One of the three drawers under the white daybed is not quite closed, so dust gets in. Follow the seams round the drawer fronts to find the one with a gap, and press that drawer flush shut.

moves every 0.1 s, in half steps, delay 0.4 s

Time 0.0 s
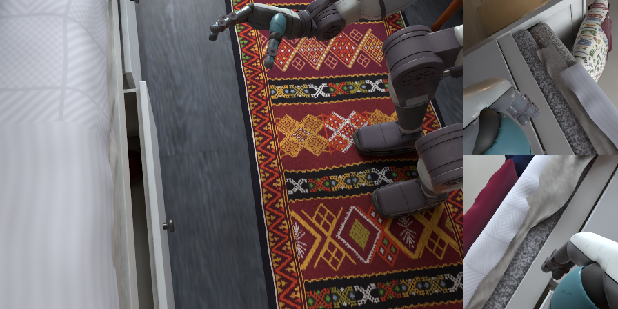C568 R525665384446495416416498554119t521486652i530630654m506630655e666611444 L557665220404490528528502596119t521513652i530370654m506370654e701609262

hold
Re493496512
Re482492532
Re473488545
Re469486550
Re466486550
Re464484550
Re459484549
Re456482550
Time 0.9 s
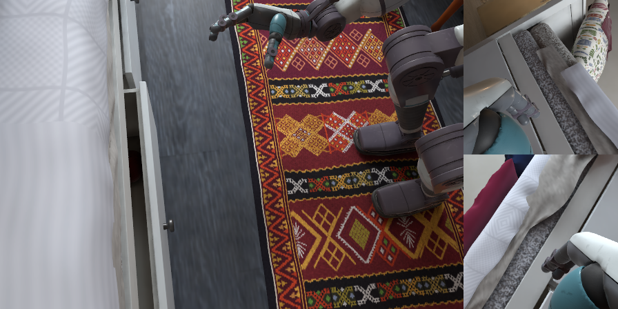C568 R525665384446495416416497554119t521486652i530630654m506630655e661609452 L557665220404490528528502596119t521513652i530370654m506370654e701609262

Re452482549
Re449482549
Re446480546
Re443480544
Re439480543
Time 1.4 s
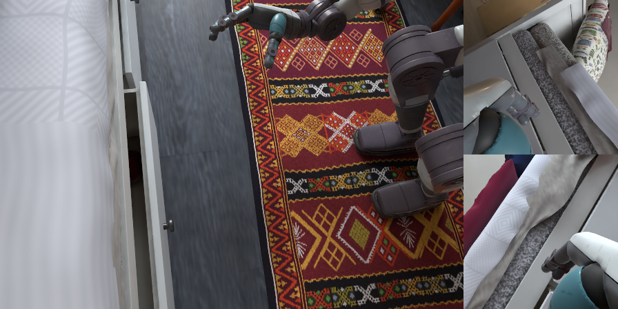C568 R525665384446495416416498554119t521486652i530630654m506630655e651605464 L557665220404490528528502596119t521513652i530370654m506370654e701609262

Re436480540
Re434480536
Re434478533
Re433480528
R498500499e436480525
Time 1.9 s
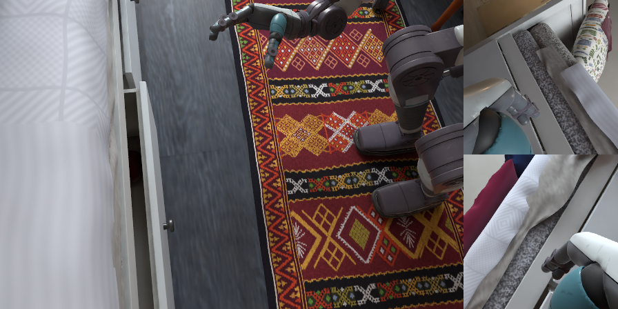C568 R525665384446495416416497554119t521486652i530630654m506630655e637600475 L557665220404490528528502596119t521513652i530370654m506370654e701609262

R499504489507498501500e456490513
R498510475517496501500
R498520449527496502500
R496530429533496501500
R496538411538494501500
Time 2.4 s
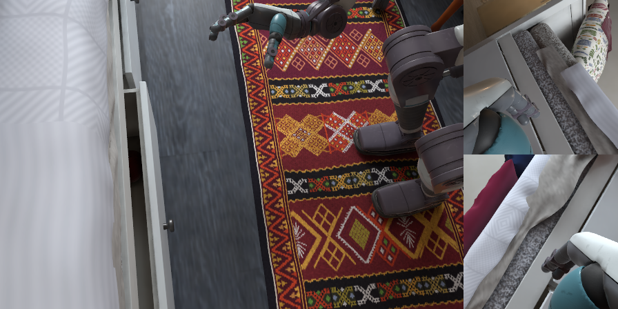C568 R525665384446496416416496554119t521486652i530630654m506630655e622595482 L557665220404490528528502596119t521513652i530370654m506370654e701609262

R495542402538494501500e504546449
R495544397538494501500
R493546396538494501500
R489544395540494502500
R489546395540494502500e512554416
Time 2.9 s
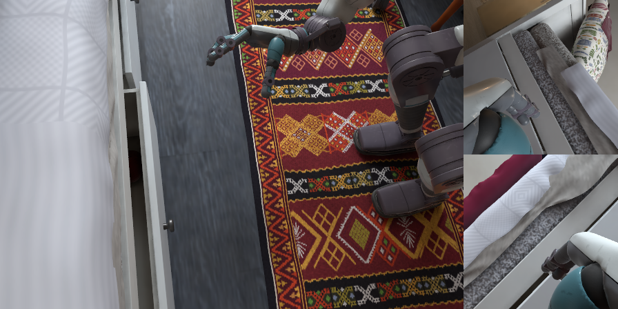C568 R524674365450520416414480547119t521486652i530630654m506630655e623604473 L557665220404490528528502596119t521513652i530370654m506370654e701609262

R486546395538494501500e512552411
R485546396538494501500e512550404
R480542395538494501500e513548394
R476544397540494502500e507546389
R471542398540496502500e472538402
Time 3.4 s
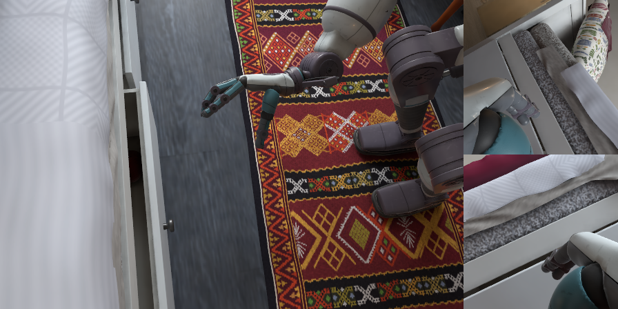C568 R522687338453546425412465533119t521486652i530630654m506630655e625618452 L557665220404490528528502596119t521513652i530370654m506370654e701609262

R465540401538496501500e436528421
R455532416538494501500e429520429
R454526433538494501500e448516431
R459514456531496500500
R468504476523496501500
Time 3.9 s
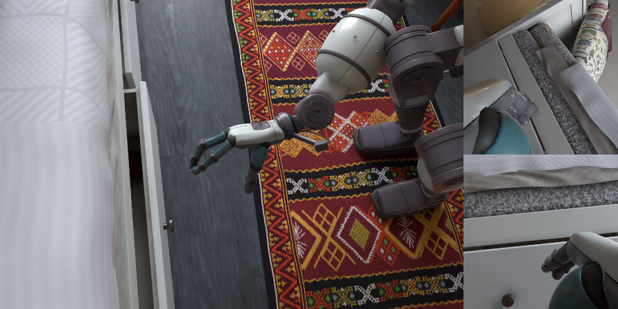C568 R515699312455568442412455515119t521486652i530630654m506630655e620628427 L557665220404490528528502596119t521513652i530370654m506370654e701609262

R482500493513498500500
R493500499
hold
hold
hold
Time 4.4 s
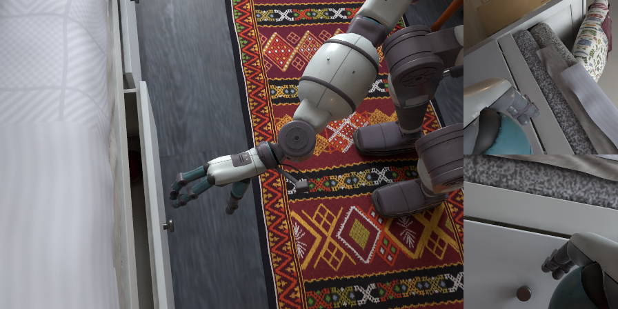C568 R506703302456579457412452501119t521486652i530630654m506630655e611631415 L557665220404490528528502596119t521513652i530370654m506370654e701609262

hold
hold
R499500502
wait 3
R488500498
R477500496
R465498495
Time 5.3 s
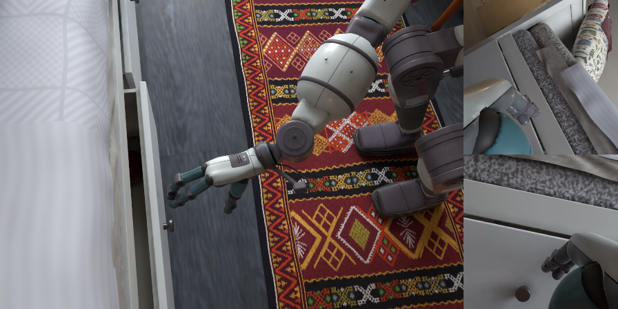C568 R506703302456579458412452501119t521486652i530630654m506630655e611631415 L557665220404490528528502596119t521513652i530370654m506370654e701609262

R465500495
R463500495
R461500494
R464500493i500502499
R471500494i500503499m500503500
R478500498
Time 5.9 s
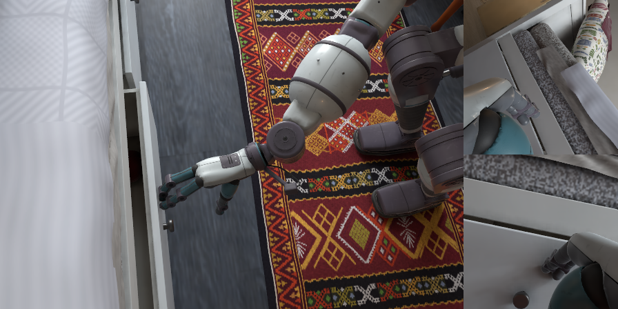C568 R499703302456579458412452501119t521486652i530628654m506629655e606631412 L557665220404490528528502596119t521513652i530370654m506370654e701609262

R486500499
Rm500505499
Ri501506498
Ri501507498m500508499
Ri501508497
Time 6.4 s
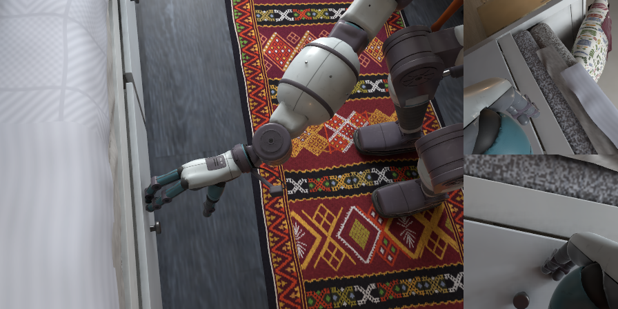C568 R493703300456579458412452501119t521486652i530627655m506627655e603631410 L557665220404490528528502596119t521513652i530370654m506370654e701609262

Ri501509497m500509498
Ri501509497m500510498e469492513
Ri501509497e447488523
Rm501509498e436484527
Ri501509496m500510498e437484526
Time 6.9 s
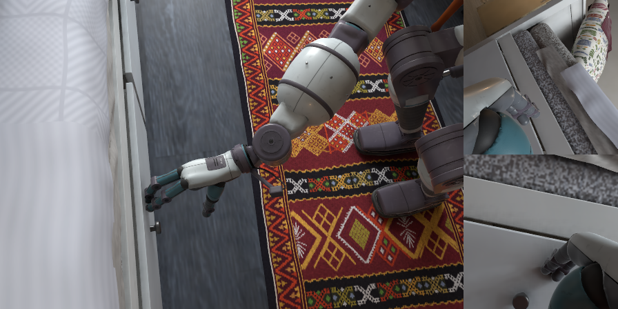C568 R493703300455579458413451501119t521486652i530627654m506627655e603631410 L557665220404490528528502596119t521513652i530370654m506370654e701609262

Ri501509496e436482525
R505498504i501510496m500510498e458486525
R529496509m500511498e494492529
R564492514i501509496e531498538
R591486521i500499500m500499500e552500551
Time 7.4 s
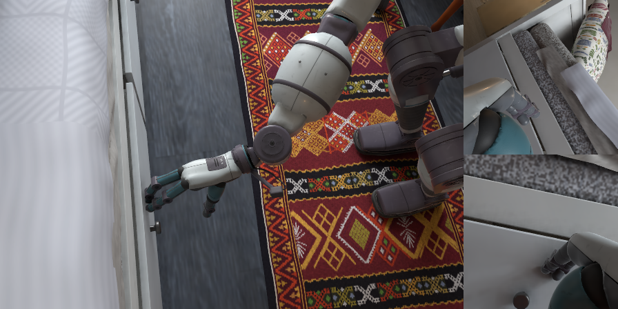C568 R493703300455579458413451502119t521486652i530627654m506628654e591628416 L557665220404490528528502596119t521513652i530370654m506370654e701609262

R596476528i499497501m500493502e558498558
R595468532i499498501m500492502e557492563
R582464529e538488560
R566466526e532488550
R539478519e528492529
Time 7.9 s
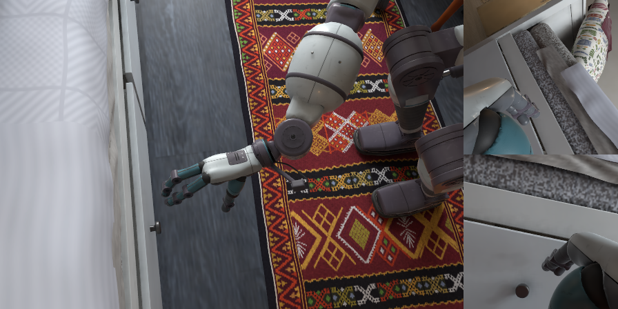C568 R509700305456580458412452501119t521486652i530629654m506635653e598627426 L557665220404490528528502596119t521513652i530370654m506370654e701609262

R518490510e519498511
hold
hold
hold
hold
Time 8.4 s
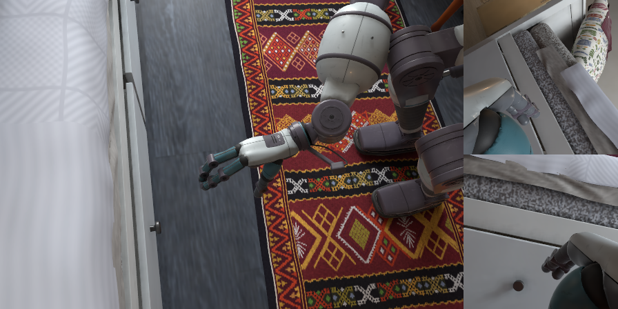C568 R523693311456580458412452501119t521486652i530630653m506630655e606624436 L557665220404490528528502596119t521513652i530370654m506370654e701609262

hold
R500500497
hold
hold
hold
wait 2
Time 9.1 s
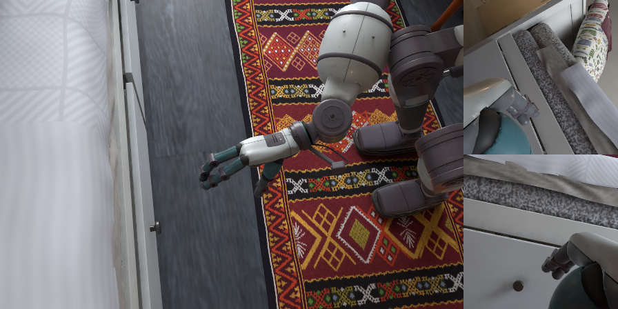C568 R523693310456579458412452501119t521486652i530630653m506630655e606625436 L557665220404490528528502596119t521513652i530370654m506370654e701609262

hold
hold
hold
hold
hold
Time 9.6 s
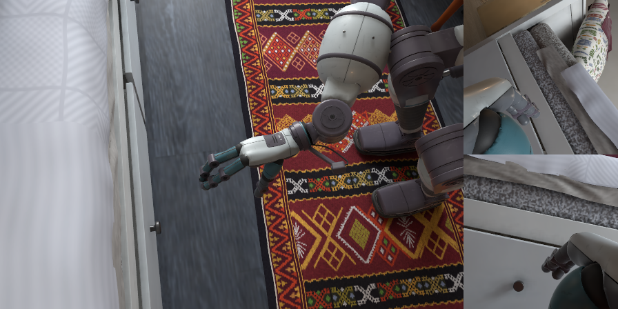C568 R523693310456579458412452501119t521486652i530630653m506630655e606625436 L557665220404490528528502596119t521513652i530370654m506370654e701609262

hold
hold
hold
hold
hold
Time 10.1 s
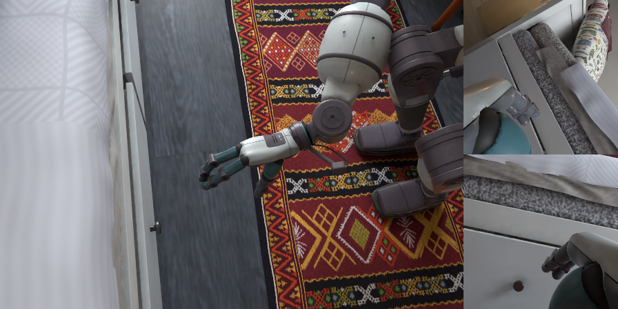C568 R523693310456579458412452501119t521486652i530630653m506630655e606625436 L557665220404490528528502596119t521513652i530370654m506370654e701609262

done
